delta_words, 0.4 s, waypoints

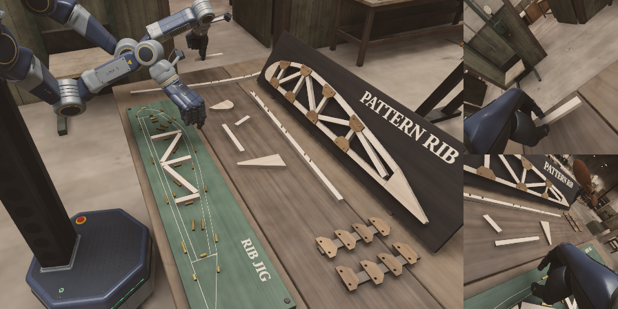R -129 581 883, -1 100 0, 89 1 -46, 13, tips 15 27 124, 15 67 126, 7 43 74, -10 40 66, -22 39 60. L -134 570 1367, 0 100 0, 36 0 -93, 2, tips 15 -34 124, 16 -57 125, 6 -45 63, -10 -43 56, -22 -42 51. Base. Camera 659, -1 62 78, 100 2 0

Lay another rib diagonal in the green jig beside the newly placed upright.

R right 87 down 1 near 4 ccw 33 open 3t500498500i500502500m500500500r500500499l500500500 L right 0 close 2t503483494i503516493m500501500r500500500l500500500 B500500500
